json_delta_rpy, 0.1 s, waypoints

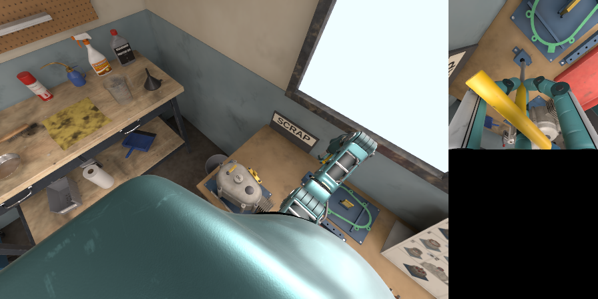R 636 -1 212, 0 0 -100, -97 -26 0, 7, tips 0 -14 149, 8 5 149, -10 6 149. Base. Camera 76 49 900, 36 37 -86, 72 -69 0

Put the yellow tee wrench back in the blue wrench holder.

{"arm": {"position": {"x": 0.4, "y": 0.0, "z": -11.5}, "grip": 0.17, "thumb": {"thumb_x": -1.0, "thumb_y": 28.0, "thumb_z": -20.6}, "index": {"index_x": -26.0, "index_y": -17.0, "index_z": -23.0}, "middle": {"middle_x": 30.0, "middle_y": -22.0, "middle_z": -28.9}}}
